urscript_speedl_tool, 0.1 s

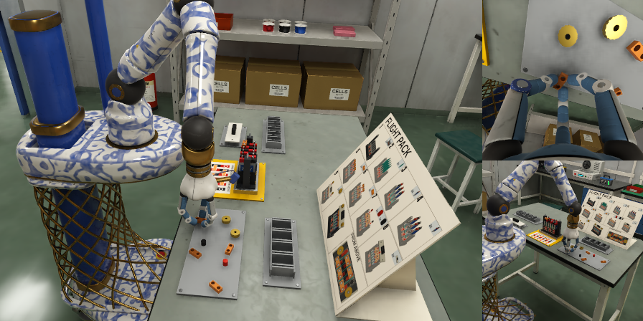R -81 637 729, 0 100 0, -23 0 -97, 17, tips 0 -17 146, 14 9 146, -12 8 146. Base. Camera 658, 2 53 85, 100 -4 0

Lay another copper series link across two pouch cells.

speedl(in_tool([0.001, -0.002, -0.018, 0.00, 0.00, 0.00]), a=5)
rq_move(252)
set_thumb([0.000, 0.000, 0.000])
set_index([0.000, 0.000, 0.000])
set_middle([-0.012, 0.001, 0.009])
set_base([0.000, 0.000, 0.00])
